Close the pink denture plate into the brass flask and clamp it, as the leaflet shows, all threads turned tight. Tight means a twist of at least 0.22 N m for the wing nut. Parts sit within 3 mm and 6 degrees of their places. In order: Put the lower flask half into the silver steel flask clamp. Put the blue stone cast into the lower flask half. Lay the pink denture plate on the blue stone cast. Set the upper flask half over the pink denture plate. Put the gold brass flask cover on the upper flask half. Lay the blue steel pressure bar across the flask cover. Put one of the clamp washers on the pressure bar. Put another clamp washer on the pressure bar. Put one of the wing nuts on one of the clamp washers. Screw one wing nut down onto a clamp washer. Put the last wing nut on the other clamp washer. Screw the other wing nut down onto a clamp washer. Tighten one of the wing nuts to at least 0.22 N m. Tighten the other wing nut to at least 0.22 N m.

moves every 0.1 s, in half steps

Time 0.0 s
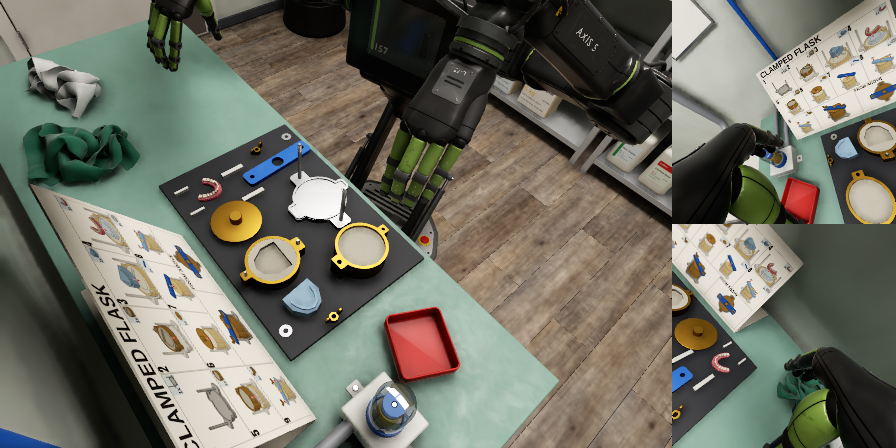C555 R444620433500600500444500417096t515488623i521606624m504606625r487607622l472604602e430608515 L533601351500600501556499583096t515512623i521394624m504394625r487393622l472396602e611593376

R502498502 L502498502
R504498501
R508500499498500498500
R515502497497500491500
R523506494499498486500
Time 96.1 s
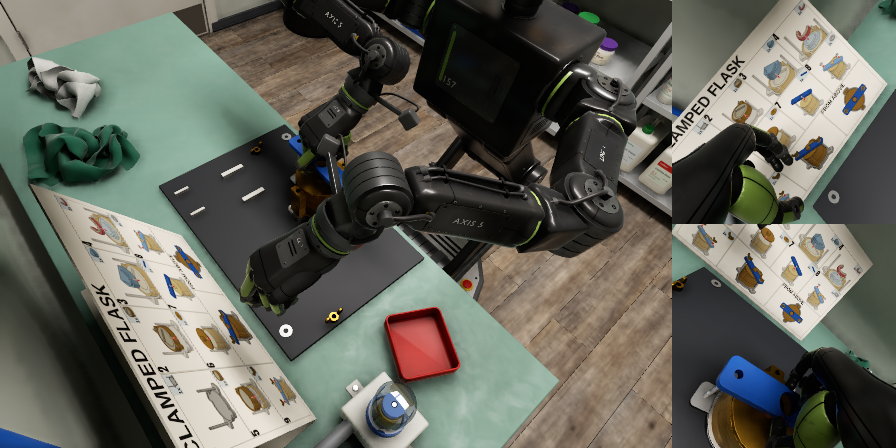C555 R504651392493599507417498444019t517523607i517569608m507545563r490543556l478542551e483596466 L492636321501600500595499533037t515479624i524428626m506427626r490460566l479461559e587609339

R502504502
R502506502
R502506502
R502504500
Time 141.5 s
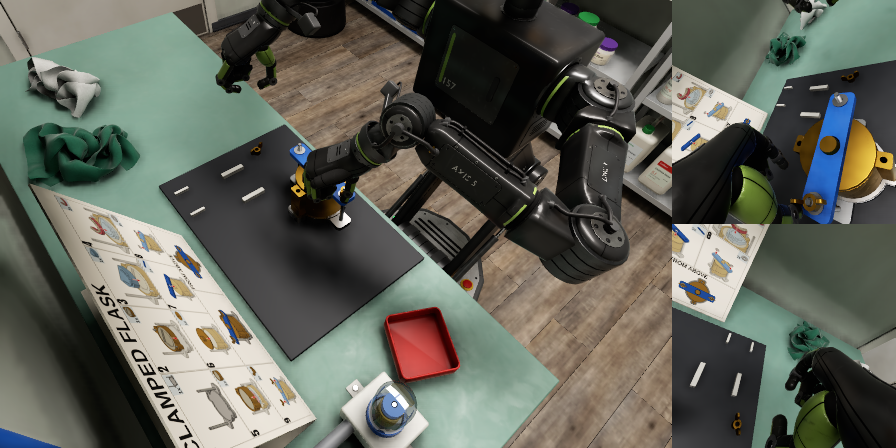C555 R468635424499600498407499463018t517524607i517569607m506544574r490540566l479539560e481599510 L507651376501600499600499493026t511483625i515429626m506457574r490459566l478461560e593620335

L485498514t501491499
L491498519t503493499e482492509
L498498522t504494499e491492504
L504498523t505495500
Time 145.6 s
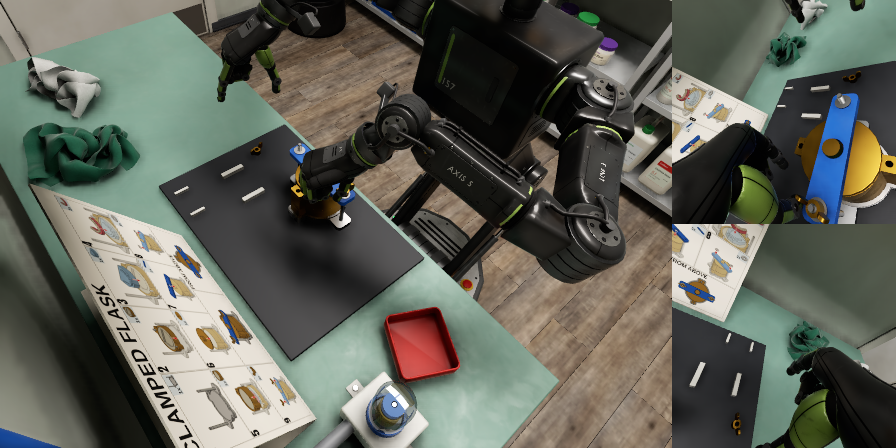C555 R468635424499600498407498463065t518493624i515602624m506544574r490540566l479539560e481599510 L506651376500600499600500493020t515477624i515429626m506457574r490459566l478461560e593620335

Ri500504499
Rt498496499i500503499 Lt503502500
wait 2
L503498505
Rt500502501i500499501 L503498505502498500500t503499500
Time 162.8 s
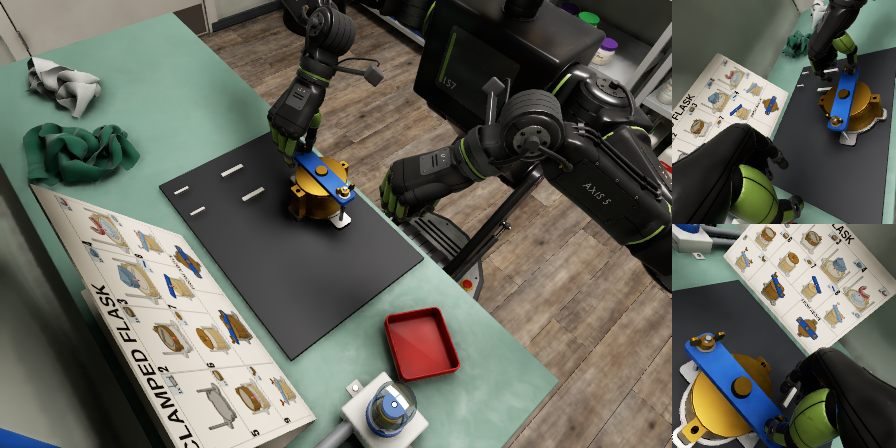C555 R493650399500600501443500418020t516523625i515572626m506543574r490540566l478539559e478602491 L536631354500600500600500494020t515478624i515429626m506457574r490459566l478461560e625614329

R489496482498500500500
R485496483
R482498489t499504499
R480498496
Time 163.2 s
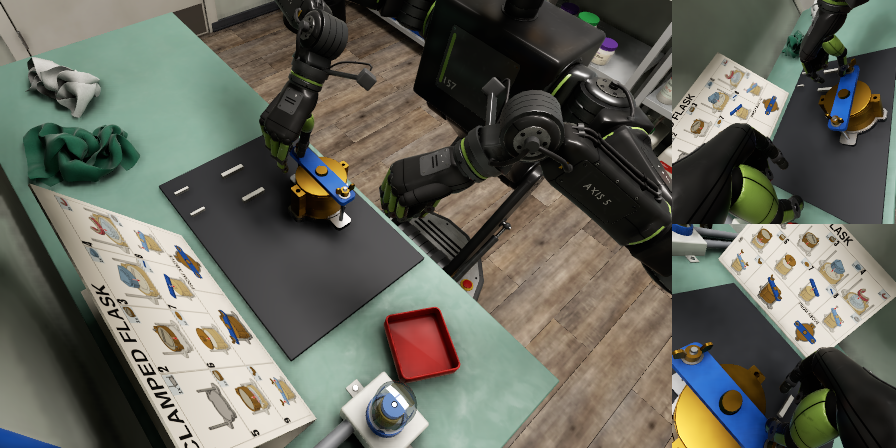C555 R490649396500600500443500418018t516524624i515572626m506543574r490540566l478539559e477603489 L536631354500600500600500494020t515478624i515429626m506457574r490459566l478461560e625614329

R479498504t498502499
R482498511
R483498515t497500500
R487498518
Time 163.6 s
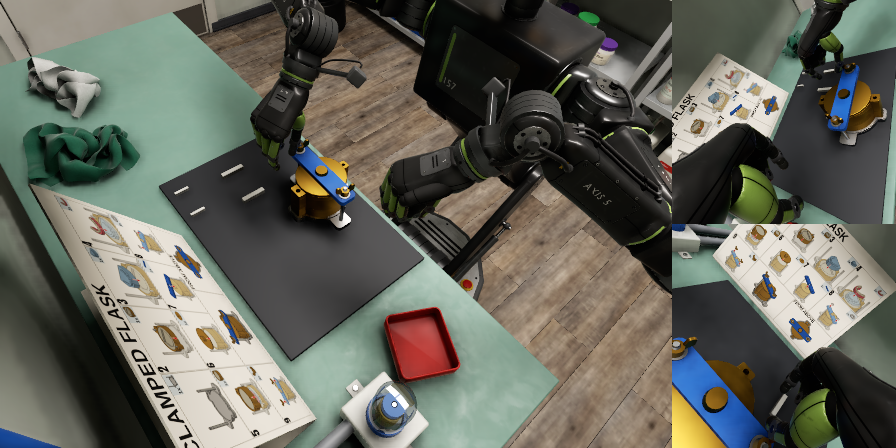C555 R486649397500600500443500418016t516526624i515572626m506543574r490540566l478539559e477604491 L537631354500600500600500494020t515478624i515429626m506457574r490459566l478461560e625614329

R492500523t497498501
R500500524
R506500525t496496501
R512500524t496495500e503494517
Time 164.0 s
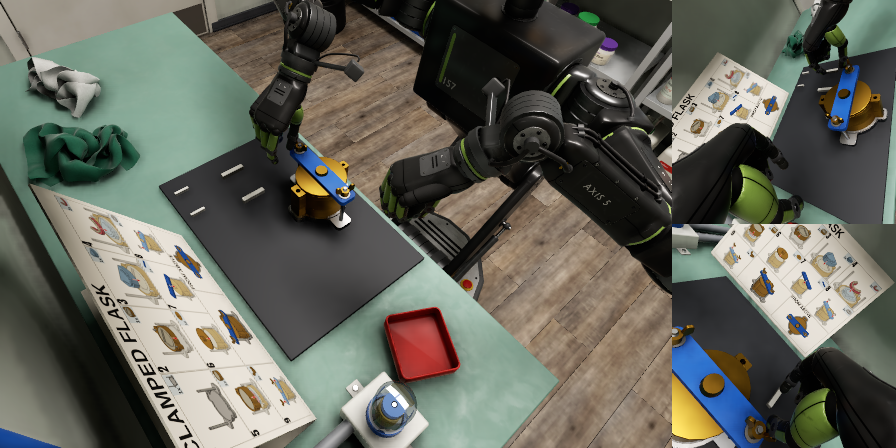C555 R485649401500600500443500418015t515527624i515572626m506543574r490540566l478539559e477604495 L536631354500600500600500494020t515478624i515429626m506457574r490459566l478461560e625614329

R517502519t497493500
R522502514
R525500509t500492501
R526500501t502493501
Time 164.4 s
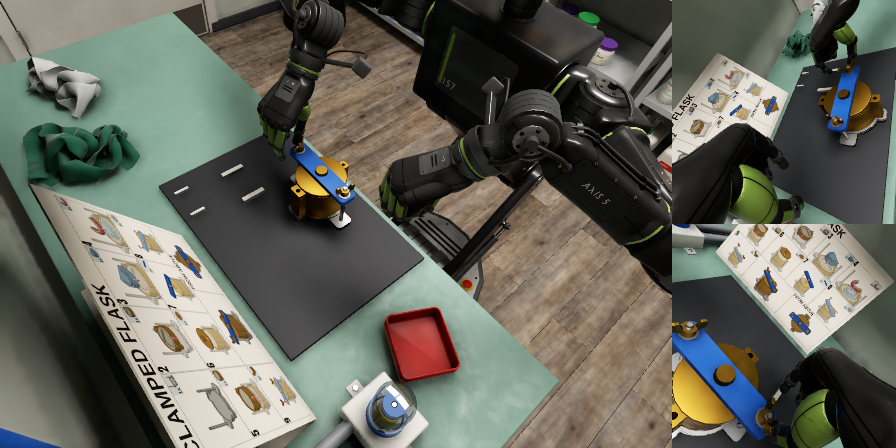C555 R489649403500600500443500418020t510522624i515572626m506543574r490540566l478539559e477603497 L536631354500600500600500494020t515478624i515429626m506457574r490459566l478461560e625614329

R526500492t503494501
R523498488t505497501
R517498483t506499500
R512498478t507502500
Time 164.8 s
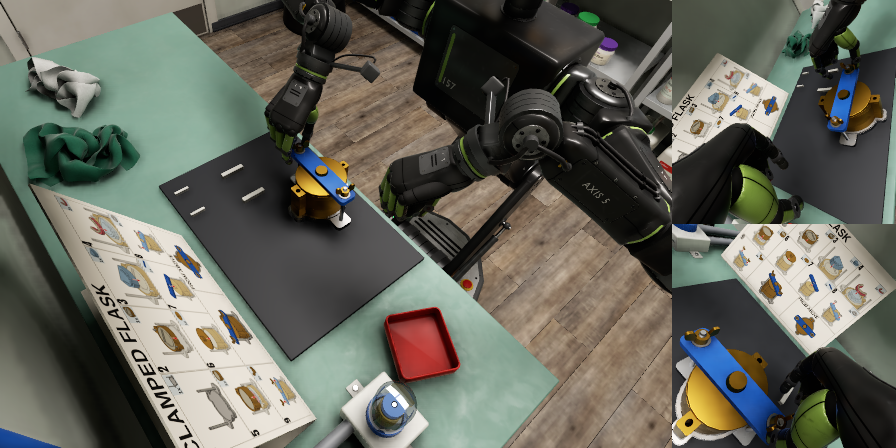C555 R492650401500600500443500418027t511515625i515572626m506543574r490540566l478539559e477603493 L536631355500600500600500494020t515478624i515429626m506457574r490459566l478461560e625614329

R506498477t508504500
R498498477t508507500
R491498482t506509499
R486498487t504511499
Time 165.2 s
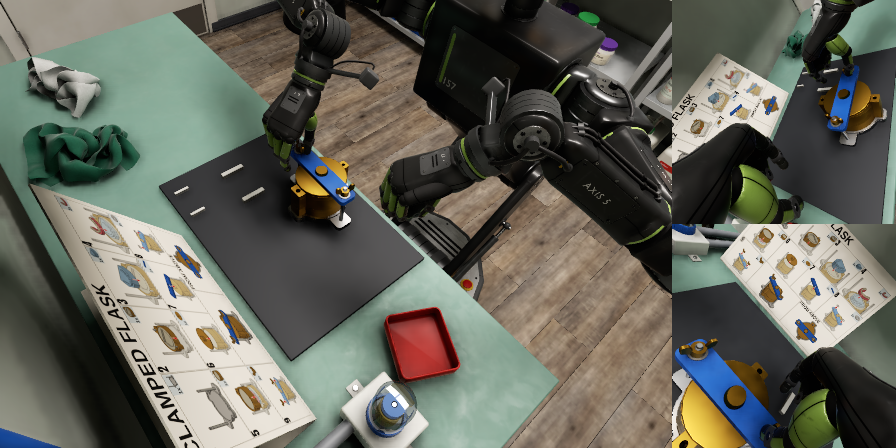C555 R491650396500600500444500417026t519517625i515572626m506543574r490540566l478539559e477603489 L536631354500600500600500494020t515478624i515429626m506457574r490459566l478461560e625614329

R483498493t501511499
R480500500t499509499
R481500507t497507499
R481498513t496504499
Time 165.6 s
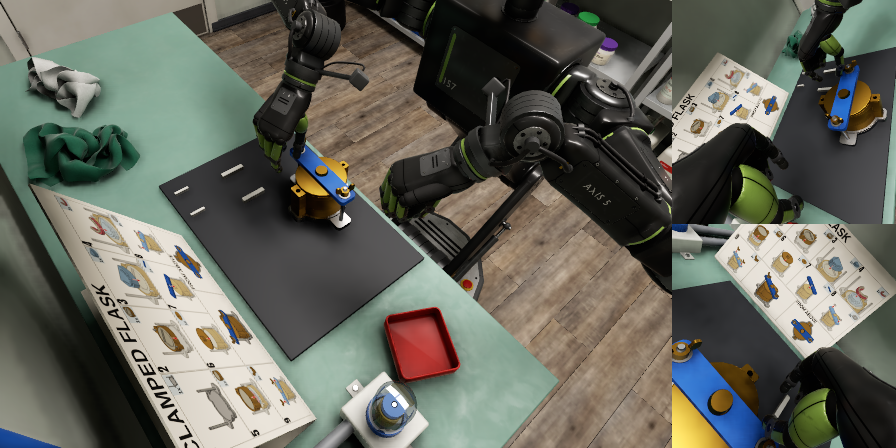C555 R487650396500600500444500417017t520526624i515572626m506543574r490540566l478539559e477604490 L537631354500600500600500494020t515478624i515429626m506457574r490459566l478461560e625614329

R487498518t495503500
R490498521t494500500
R496498524t493498500
R504500525t493496500
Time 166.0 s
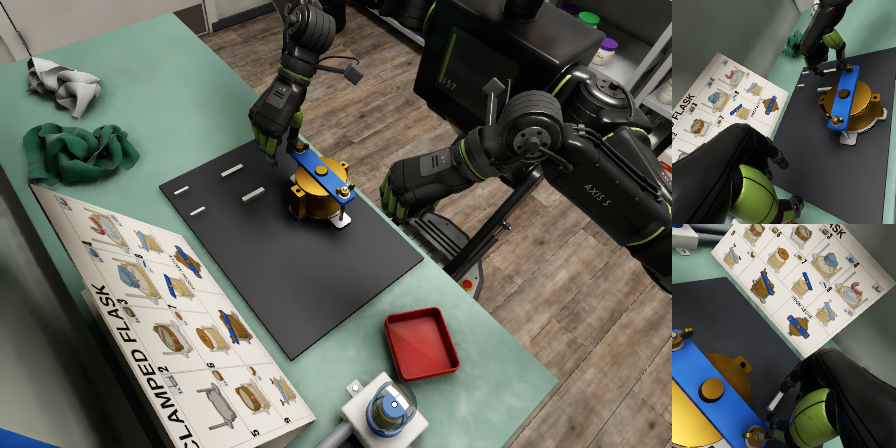C555 R485650400500600500443500418013t516529623i515572626m506543574r490540566l478539559e477604494 L536631354500600500600500494020t515478624i515429626m506457574r490459566l478461560e625614329

R510500524t494495500e503492519
R517500521t496493501e502494513
R522500516t498492501
R525500510t499491501
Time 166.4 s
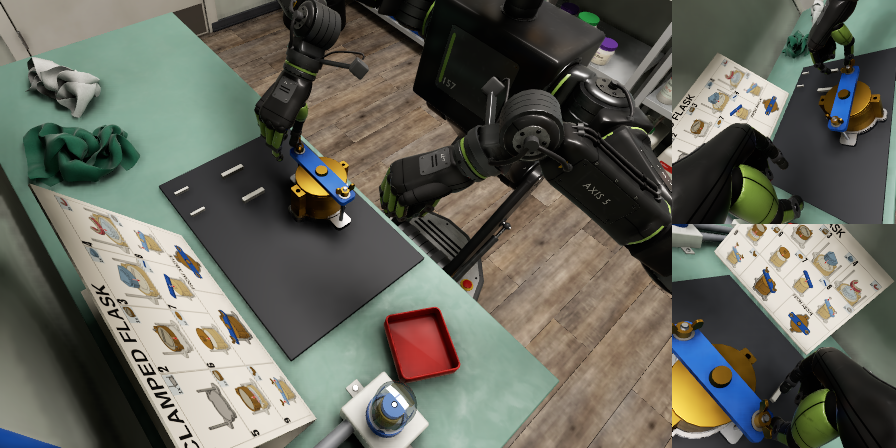C555 R488650403500600500443500418017t511526624i515572626m506543574r490540566l478539559e477604497 L536631354500600500600500494020t515478624i515429626m506457574r490459566l478461560e625614329

R526500503t501492501
R525500494t503493501
R523500488t505495501
R519498483t506498501
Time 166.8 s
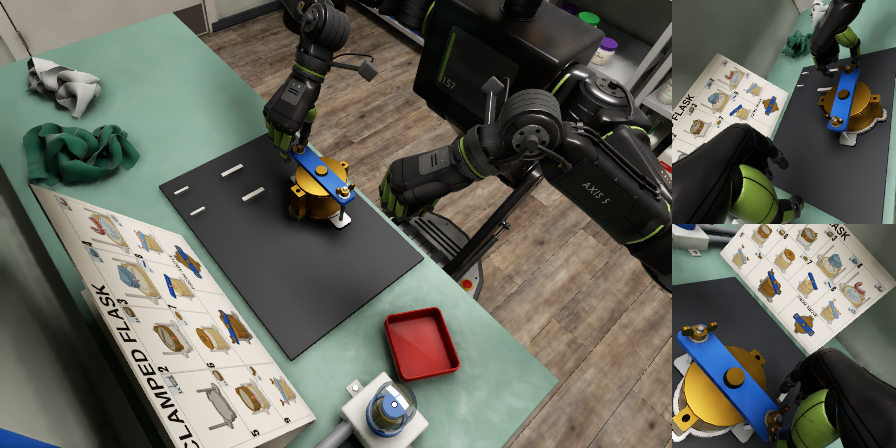C555 R491650402500600500443500418024t509518624i515572626m506543574r490540566l478539559e477603495 L536631355500600500600500494020t515478624i515429626m506457574r490459566l478461560e625614329

R514498480t507500501
R508498477t508503500
R500498478t508506500
R493498481t507509499
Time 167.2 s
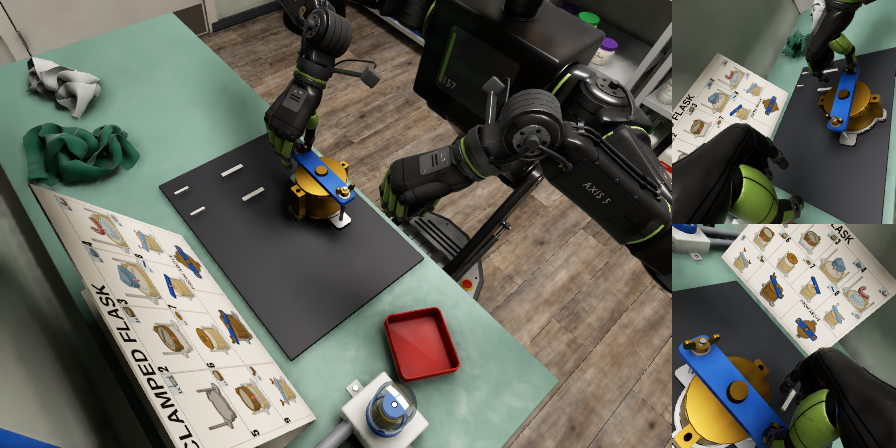C555 R492650398500600500443500417028t516514625i515572626m506543574r490540566l478539559e477603490 L536631354500600500600500494020t515478624i515429626m506457574r490459566l478461560e625614329

R493498484t505510499
Rt502511499
Rt500510499
Rt498508499
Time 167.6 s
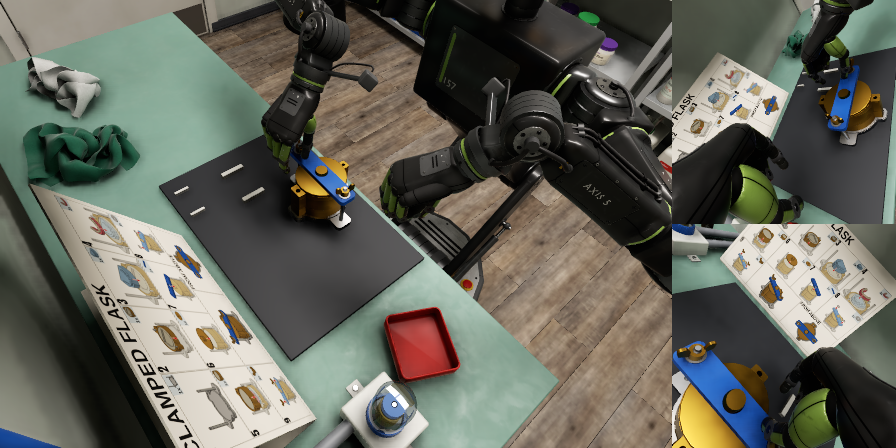C555 R491650396500600500443500418019t520524624i515572626m506543574r490540566l478539559e477603489 L536631354500600500600500494020t515478624i515429626m506457574r490459566l478461560e625614329

Rt497505499
R499498504t496503499
R499500506t495502500
R499492506t494501500
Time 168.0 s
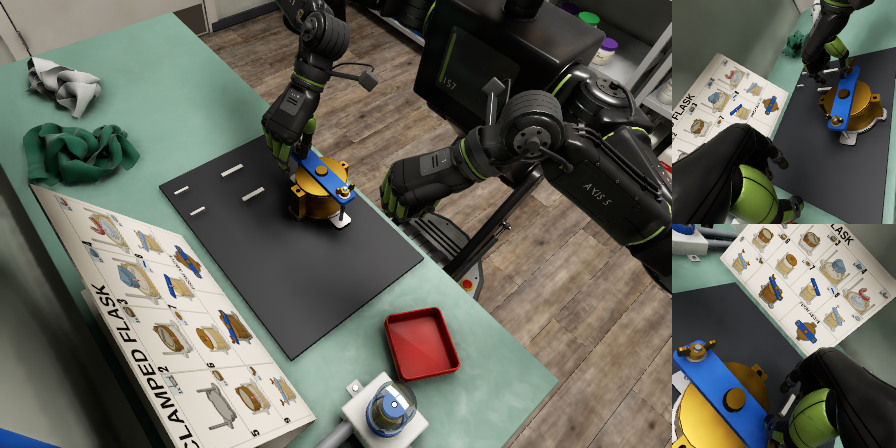C555 R491650396500600500443500418016t519526624i515572626m506543574r490540566l478539559e477603489 L537631354500600500600500494020t515478624i515429626m506457574r490459566l478461560e625614329

R499476504500498500500t494499500
R501470506500488502500t495499500i500498500
R500474510500470500500t496499500e502494523
R501482514502454500500t496498500i500498500
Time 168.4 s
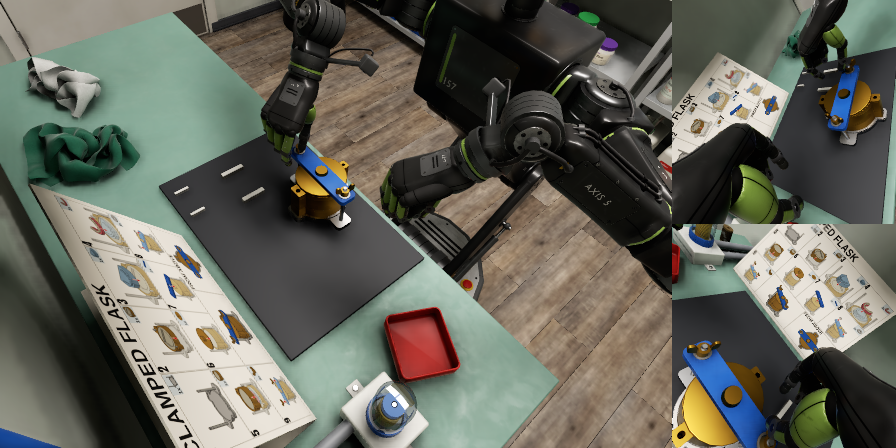C555 R491645397500600500457500410016t517526624i515570626m506543574r490540566l478539559e478602491 L537631354500600500600500494020t515478624i515429626m506457574r490459566l478461560e625614329

R501488516500442500500t496498500
R503492517500436498500t497498500
R503496517500432498500t501499501
R503496517500432500500
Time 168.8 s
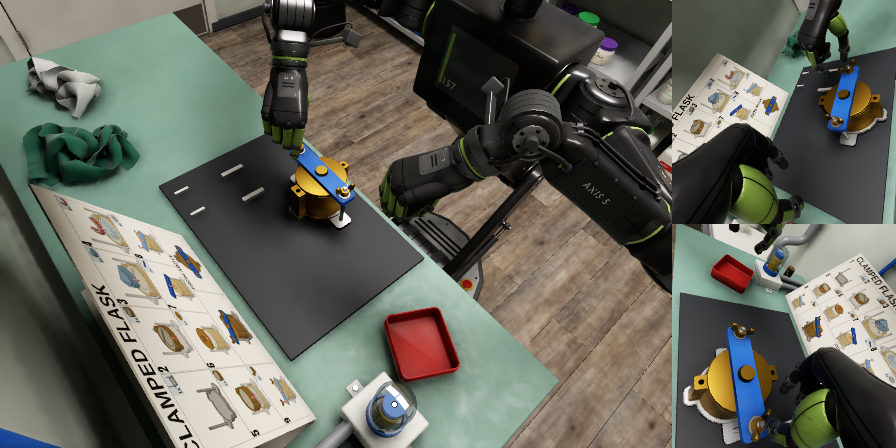C555 R491644401500600500504500400018t514524624i515570626m506543574r490540566l478539559e477607498 L536631354500600500600500494020t515478624i515429626m506457574r490459566l478461560e625614329

R505496517500432500500t502500500
R505498517500432500500
R503500515500432500500e496520479
R503498515500436500500e497514473
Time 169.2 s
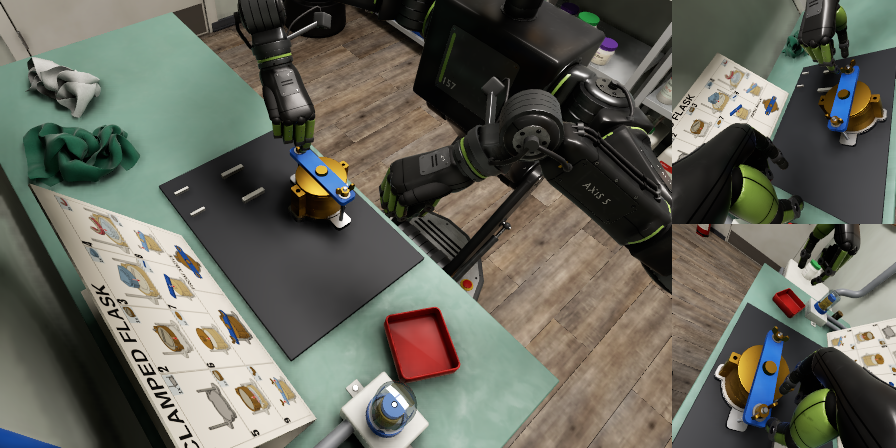C555 R492644404499600500552501414017t515524624i515570626m506543574r490540566l478539559e476612496 L536631354500600500600500494020t515478624i515429626m506457574r490459566l478461560e625614329

R504498513500442500500e497512471
R504500511500454500500e498510475
R504498509500466500500e500504480
R503498507500480500500
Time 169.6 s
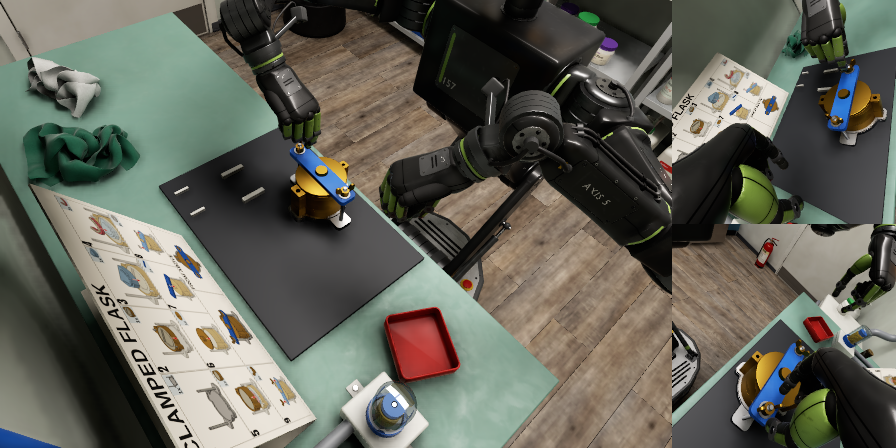C555 R492644406499600500576500434017t515524624i515570626m506543574r490540566l478539559e475614491 L536631354500600500600500494020t515478624i515429626m506457574r490459566l478461560e625614329

R501498504500492500500
hold
hold
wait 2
R502504500500504500500
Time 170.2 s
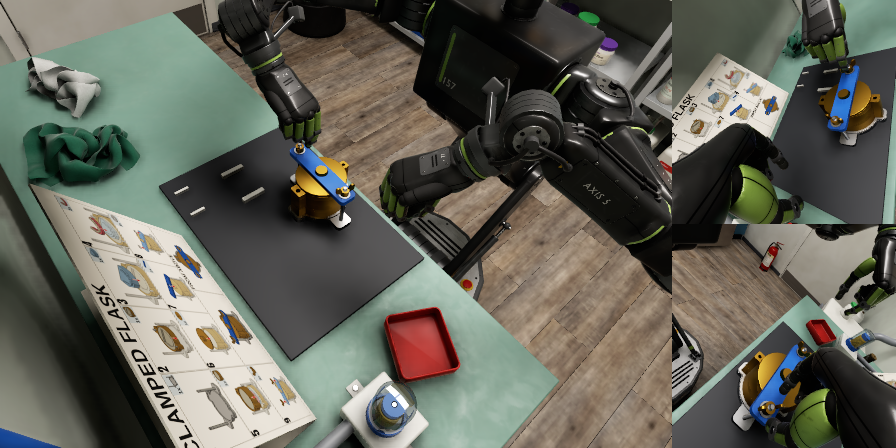C555 R492644406499600500577500436017t515524624i515570626m506543574r490540566l478539559e475614491 L536631354500600500600500494020t515478624i515429626m506457574r490459566l478461560e625614329

R502510500500508500500
R502516500498508500500
R502520500
R502520502
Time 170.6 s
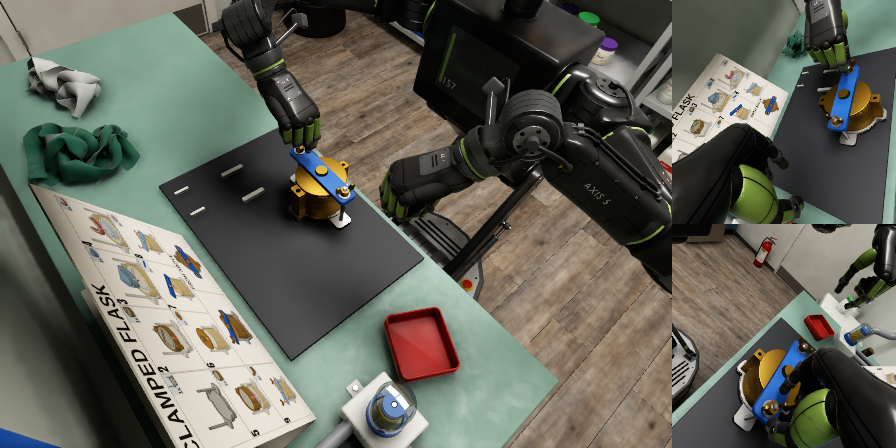C555 R493648405500600499574500432017t515524624i515570626m506543574r490540566l478539559e475616492 L536631354500600500600500494020t515478624i515429626m506457574r490459566l478461560e625614329

R502516502
R502508502
hold
hold
Rt500504500i500494500
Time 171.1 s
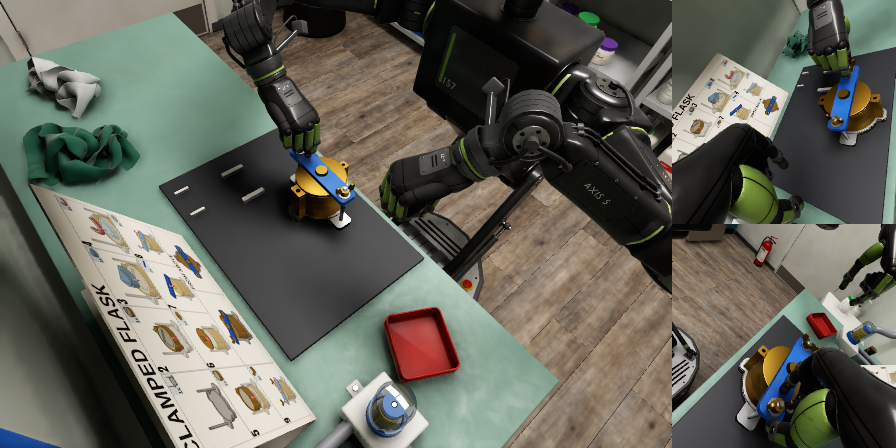C555 R493650406500600499574500432017t515524624i515570626m506543574r490540566l478539559e475617493 L536631354500600500600500494020t515478624i515429626m506457574r490459566l478461560e625614329

hold
Rt500504500i500494500
Rt500504500i501494500
Rt500504500i501494500
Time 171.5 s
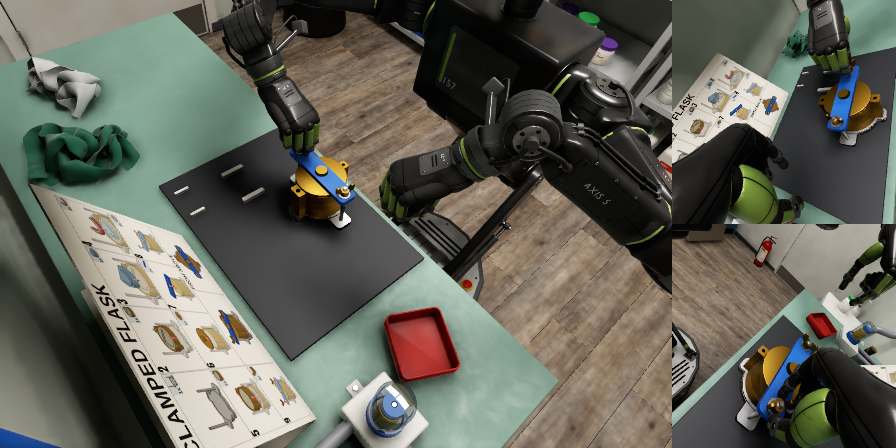C555 R493650406500600499574500432009t515529624i515563626m506543574r490540566l478539559e475617493 L536631354500600500600500494020t515478624i515429626m506457574r490459566l478461560e625614329

Rt500504500i501494500
Rt500504500i500497499
Rt500504500i500499499
Rt500504499i501492498
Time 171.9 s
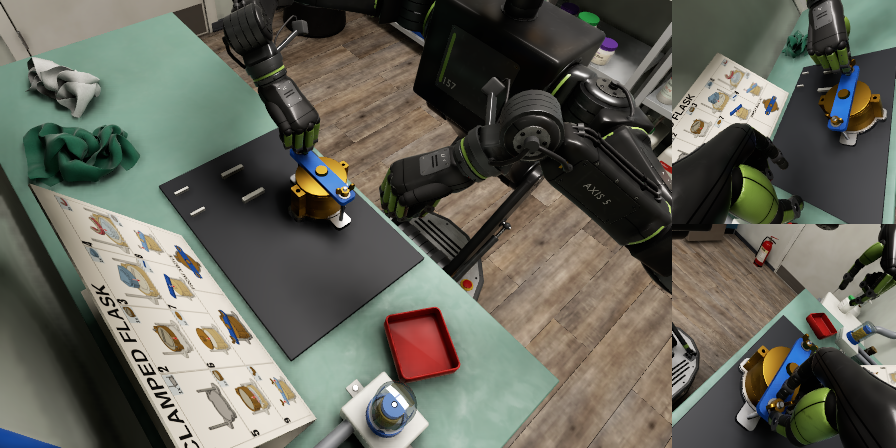C555 R493650406500600499574500432004t515532625i516560626m506543574r490540566l478539559e475617493 L536631354500600500600500494020t515478624i515429626m506457574r490459566l478461560e625614329

Rt501515494i503481493m500500497r500500498l501501499
Rt503526489i505470487r500500497l501501497
Rt504529487i506468484m500500497
R500498502m500500497r500500497l501500497
Rm500500497r500500497l500500498
Ri506470485m500500497l500500498
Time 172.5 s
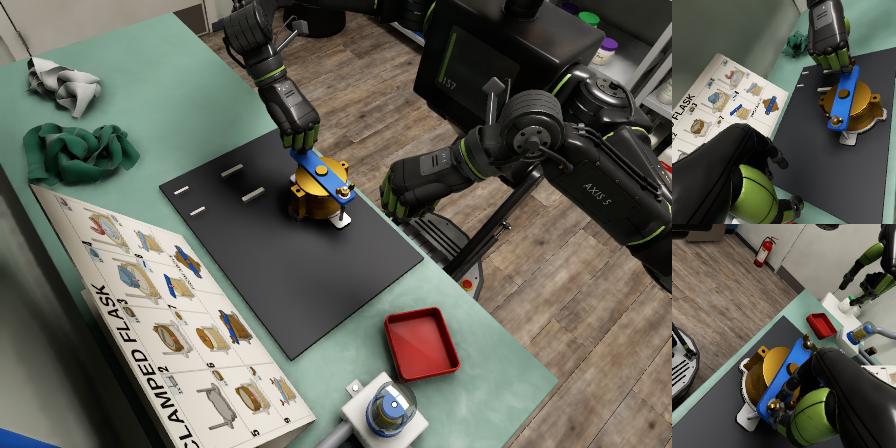C555 R493650405500600499574500432002t514534624i516557626m506544570r490540561l479539555e475617493 L536631354500600500600500494020t515478624i515429626m506457574r490459566l478461560e625614329

Rm500500497r500500497l500500498
hold
Rm500500497r500501497l500501498
hold
